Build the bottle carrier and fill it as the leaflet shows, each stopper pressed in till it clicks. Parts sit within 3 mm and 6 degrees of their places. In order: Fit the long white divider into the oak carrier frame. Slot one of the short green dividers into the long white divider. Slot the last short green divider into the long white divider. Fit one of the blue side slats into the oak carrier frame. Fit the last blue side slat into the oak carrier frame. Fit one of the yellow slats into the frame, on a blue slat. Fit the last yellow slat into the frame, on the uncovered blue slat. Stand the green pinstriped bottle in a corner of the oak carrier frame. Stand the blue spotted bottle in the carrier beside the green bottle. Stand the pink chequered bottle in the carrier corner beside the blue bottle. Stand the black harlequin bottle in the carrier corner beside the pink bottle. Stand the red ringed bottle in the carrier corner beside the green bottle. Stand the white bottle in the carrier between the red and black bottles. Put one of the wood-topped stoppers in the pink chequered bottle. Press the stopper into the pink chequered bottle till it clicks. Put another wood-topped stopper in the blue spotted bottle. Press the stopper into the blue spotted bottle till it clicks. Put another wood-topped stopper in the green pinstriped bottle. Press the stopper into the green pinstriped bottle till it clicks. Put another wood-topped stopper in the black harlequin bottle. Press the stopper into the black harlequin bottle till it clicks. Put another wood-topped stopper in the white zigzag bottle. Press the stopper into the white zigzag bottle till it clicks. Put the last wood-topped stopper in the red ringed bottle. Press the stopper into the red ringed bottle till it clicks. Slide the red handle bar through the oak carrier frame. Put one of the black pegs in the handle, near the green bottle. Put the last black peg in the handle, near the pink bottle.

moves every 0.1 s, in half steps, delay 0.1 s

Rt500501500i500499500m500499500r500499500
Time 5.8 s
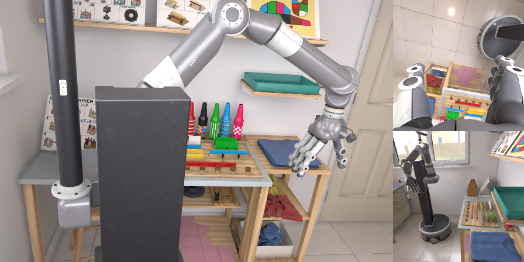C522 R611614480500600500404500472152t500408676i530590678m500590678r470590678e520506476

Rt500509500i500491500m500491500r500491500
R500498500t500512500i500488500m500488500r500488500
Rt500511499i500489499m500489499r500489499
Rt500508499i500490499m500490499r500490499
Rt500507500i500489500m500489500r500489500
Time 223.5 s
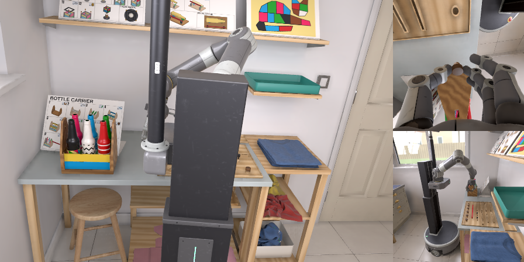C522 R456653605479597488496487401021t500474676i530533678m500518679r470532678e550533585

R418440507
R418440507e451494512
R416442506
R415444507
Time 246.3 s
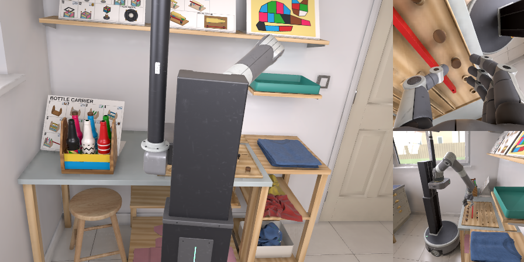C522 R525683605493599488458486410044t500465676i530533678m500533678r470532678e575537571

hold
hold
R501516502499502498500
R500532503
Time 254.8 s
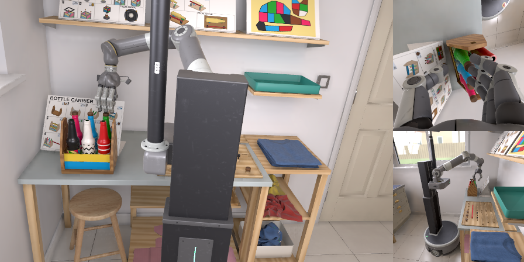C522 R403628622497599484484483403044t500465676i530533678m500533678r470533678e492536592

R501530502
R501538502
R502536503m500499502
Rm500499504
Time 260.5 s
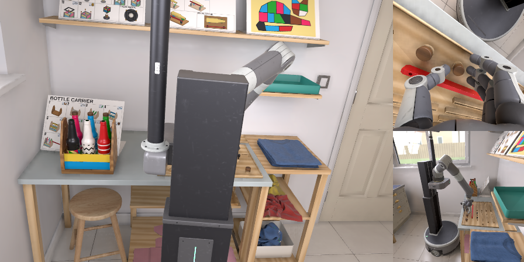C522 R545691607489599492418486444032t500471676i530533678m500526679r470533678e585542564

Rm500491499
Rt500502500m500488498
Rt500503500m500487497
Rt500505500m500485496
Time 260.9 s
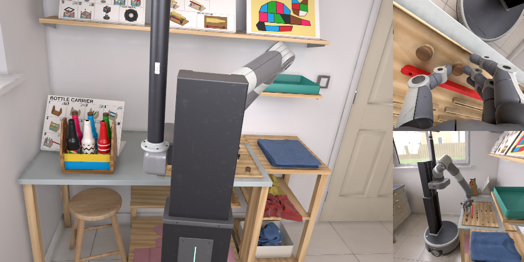C522 R545691607489599492419486444023t500473676i530533678m500520680r470533678e585542564

Rt500507499m500484494
Rt500509498m500483493
Rt500511497
hold
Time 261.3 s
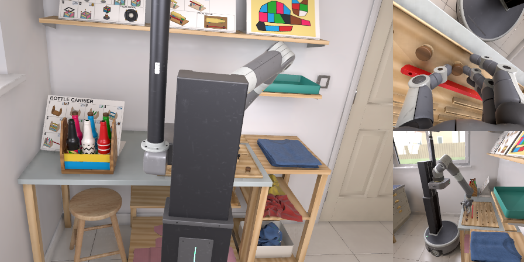C522 R545690607489599492419486444021t500473677i530533678m500518679r470533678e585542564

R503500500
R500492500
R500480500
R496460501
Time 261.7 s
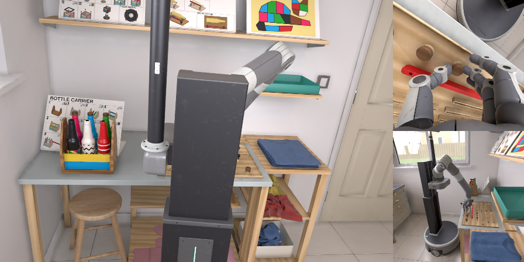C522 R545690607489599492418486444021t500474677i530533678m500519679r470533678e584541563

R486444498
R459436496e484454485
R431436495e474456495
R415442494
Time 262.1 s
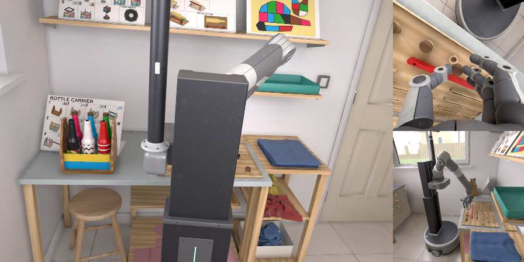C522 R541678607489599492418487444021t500474677i530533678m500519679r470533678e582533560

R410450493
R407454493
R406456491
R404458490
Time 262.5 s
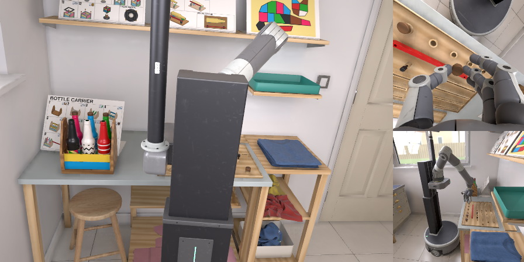C522 R522666605489599492418487444021t500474677i530533678m500519679r470533678e572524562

R404460493e461482517
R404462493
R404462493
R403462491
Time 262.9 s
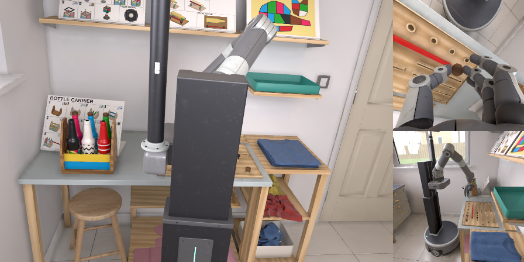C522 R500657604489599492418487444021t500474677i530533678m500519679r470533678e562518566

R404462493
R404462493
R404462493e453494521
R404464490e453498521
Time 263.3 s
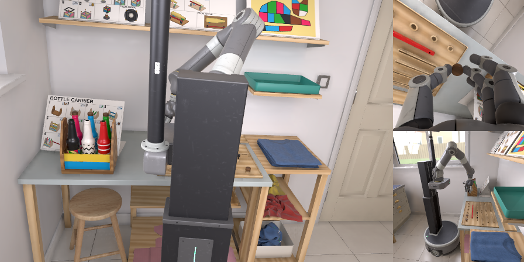C522 R478649602489599492418487444021t500474677i530533678m500519679r470533678e549514570

R404464493e447498520
R402462494e445498520
R403462491
R403464491
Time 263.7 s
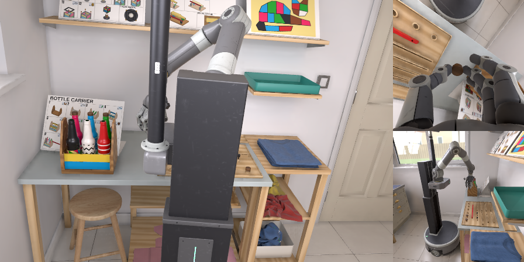C522 R457640600489599492418487444021t500474677i530533678m500519679r470533678e537513575

R401464492501498502500
R403464491
R404464493
R404464493e438512514
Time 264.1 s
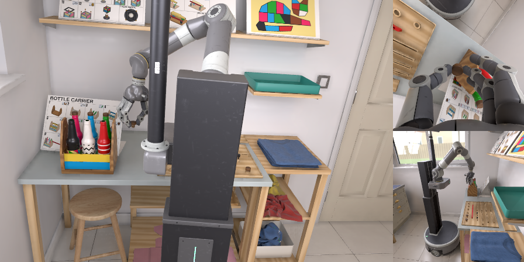C522 R435632598489599492419487443021t500474677i530533678m500519679r470533678e523513578

R403466491
R401468492
R400472491
R400476491
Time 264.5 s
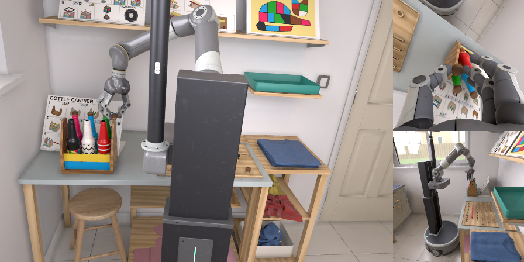C522 R413625597489599492419487443021t500474677i530533678m500519679r470533678e508516581

R398480492
R398486492500500503500e422534506
R397490490e424540505
R400500491500500503500
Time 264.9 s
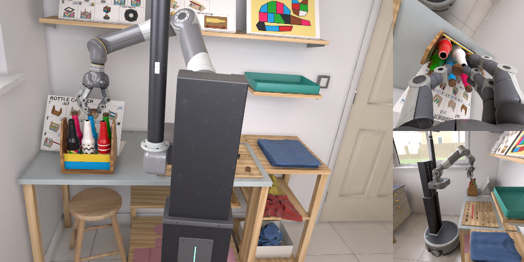C522 R390620595489599491419486443021t500474677i530533678m500519679r470533678e490522582

R404510490500500503500
R430522493500500503500
R460530497
R486522501
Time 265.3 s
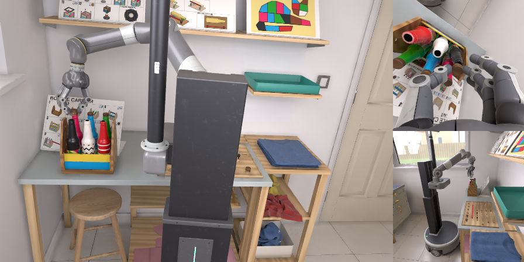C522 R370622593488599490419485443021t500474677i530533678m500519679r470533678e472531581

R497510500
R500502500500500503500
hold
hold
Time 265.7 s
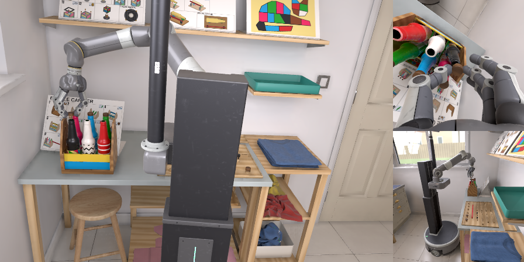C522 R367625593487599490419484443021t500474677i530533678m500519679r470533678e470534581

hold
R499504498507500492500
R499510498510500487500
R496514498507500490500t500502499m500495498
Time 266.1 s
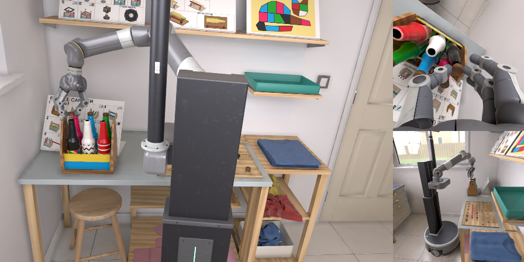C522 R368626593489599492419487443021t500474677i530533678m500519679r470533678e469533580

R498516501t500503498m500491497
R503516500t500504497m500487495
R503516500t500507496m500484494
R500512500t500509495m500483493
